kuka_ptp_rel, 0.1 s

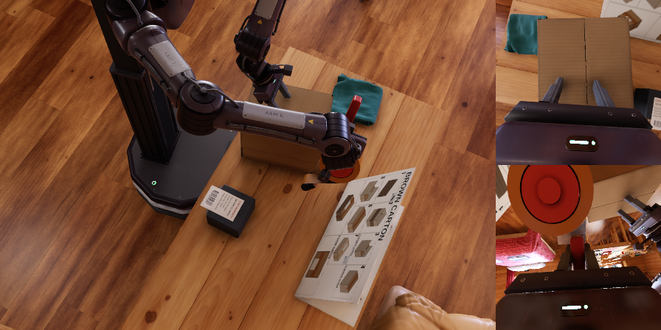R joints 93 43 -106 57 -62 52 32, 614 -232 398, 1 71 -70, -99 9 8, 22. L joints 85 -10 -122 90 -63 -36 8, 425 -88 214, 50 -3 -86, -6 -100 0, 58. Torso joints 936. Base. Camera 564 -944 1624, -12 40 -91, 96 28 0

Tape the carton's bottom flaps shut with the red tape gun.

R: PTP_REL {A1 -1.19, A2 -1.64, A3 0.29, A4 -2.94, A5 1.25, A6 3.86, A7 -0.95}
R: GRIP(11.9)
